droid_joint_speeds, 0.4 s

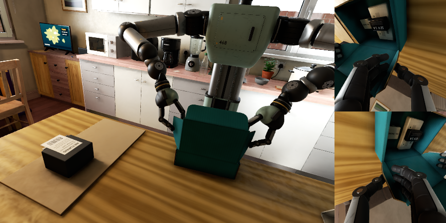R joints 66 60 -85 115 -39 -10 25, 532 -134 984, 34 55 -76, -38 82 42, 13, tips 0 -17 145, 23 12 146, 0 14 146, -23 16 148. L joints 81 61 -110 126 -27 -26 41, 498 131 982, 46 -45 -77, 18 89 -42, 7, tips 0 15 144, 23 -12 146, 0 -10 145, -23 -14 147. Torso joints 843. Base. Camera 1094 13 1313, -86 -29 -43, -36 93 9

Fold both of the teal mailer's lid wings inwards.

[-0.04, -0.03, 0.02, 0.13, 0.01, -0.29, 0.36, 0.92, 0.000, 0.003, -0.002, 0.000, 0.000, 0.000, 0.000, 0.000, 0.000, 0.000, 0.000, 0.000, -0.05, -0.10, 0.04, 0.09, -0.06, -0.32, 0.43, 0.97, 0.000, 0.005, 0.003, 0.000, -0.003, 0.000, 0.000, -0.001, 0.003, 0.000, 0.000, 0.000, 0.000, 0.000, 0.000, 0.000]
